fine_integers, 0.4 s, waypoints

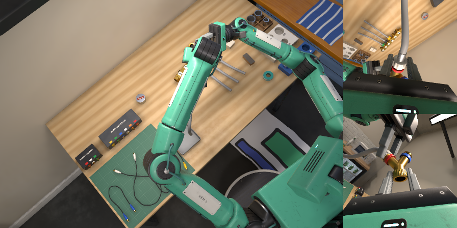R 686 -3 1338, -4 94 34, 48 -28 83, 33. L 637 54 1346, 41 -6 -91, 64 73 25, 33. Camera 150 370 2332, 35 -12 -93, -57 -82 -11
68578,-338,133808,-3469,-15559,-21901,3313,63669,5388,134644,10199,25209,1469,3312

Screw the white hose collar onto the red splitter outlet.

68615,-383,133850,-3591,-15475,-21984,0,63689,5281,134946,9639,20439,10620,2509
